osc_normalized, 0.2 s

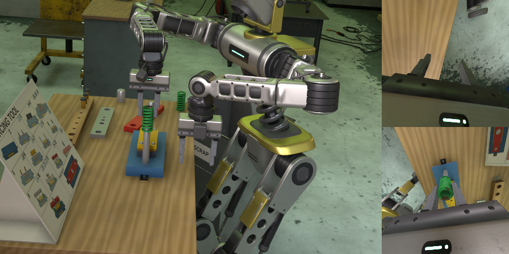R 428 56 194, 1 1 -100, 90 -43 0, 32. L 380 280 142, 0 0 -100, -90 44 0, 68. Base. Camera 1075 1547 833, -43 -82 -38, -90 44 7

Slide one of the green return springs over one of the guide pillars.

[0.000, 0.000, -0.060, 0.000, 0.000, 0.000, 0.61, 0.000, 0.000, 0.000, 0.000, 0.000, 0.000, -0.24, 0.000, 0.000, 0.000]
